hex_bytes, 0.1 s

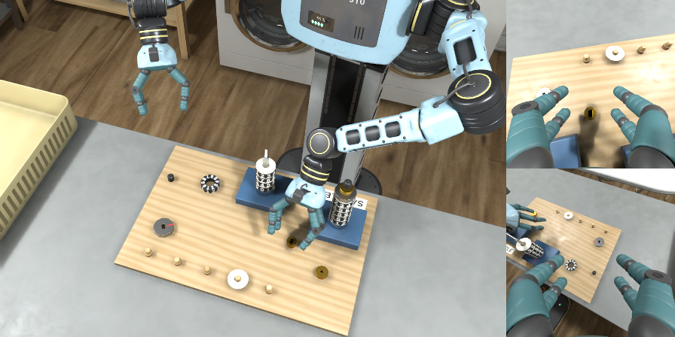R -195 862 802, 10 76 -65, -99 0 -15, 71, tips 19 -44 131, 19 44 131, -19 44 131, -19 -44 131. L 86 1040 581, -32 76 -57, -87 1 49, 61, tips 19 39 131, 19 -38 131, -19 -38 131, -19 39 131. Camera 1111, 0 81 59, 100 0 0

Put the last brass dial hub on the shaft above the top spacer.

8008008008008008005BB8008008008008008008008008008008008007F37FF815800800800725800800800800800800800800800800800800
